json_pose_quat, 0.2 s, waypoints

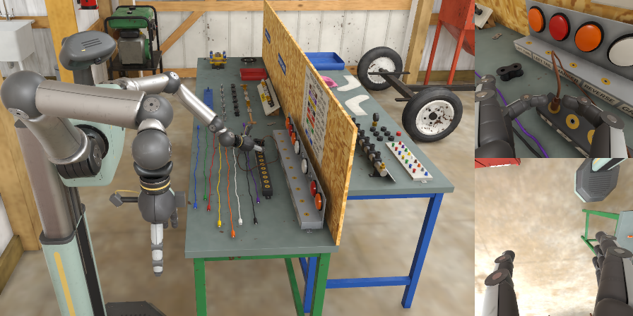R 340 -591 435, 0 0 -100, 0 100 0, 126, tips 0 -75 145, 23 74 147, 0 74 147, -23 74 147. L 686 536 65, 73 50 -47, 57 -82 1, 19, tips 0 21 130, 23 -93 137, 0 -16 130, -23 -95 135. Base. Camera 460 -1316 1057, 5 87 -49, 100 -6 0
{"right": {"position": [0.340, -0.591, 0.435], "rotation": [0.001, 0.000, -1.000, -0.001], "gripper": 0.126, "thumb": [0.000, -0.075, 0.145], "index": [0.023, 0.074, 0.147], "middle": [0.000, 0.074, 0.147], "ring": [-0.023, 0.074, 0.147]}, "left": {"position": [0.686, 0.536, 0.065], "rotation": [0.148, -0.817, -0.258, -0.493], "gripper": 0.019, "thumb": [0.000, 0.021, 0.130], "index": [0.023, -0.093, 0.137], "middle": [0.000, -0.016, 0.130], "ring": [-0.023, -0.095, 0.135]}, "base": [0.000, 0.000, 0.000]}

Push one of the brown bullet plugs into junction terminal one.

{"left": {"position": [0.686, 0.536, 0.066], "rotation": [0.147, -0.819, -0.259, -0.490], "gripper": 0.020, "thumb": [0.000, 0.020, 0.129], "index": [0.023, -0.101, 0.130], "middle": [0.000, -0.017, 0.130], "ring": [-0.023, -0.102, 0.129]}}
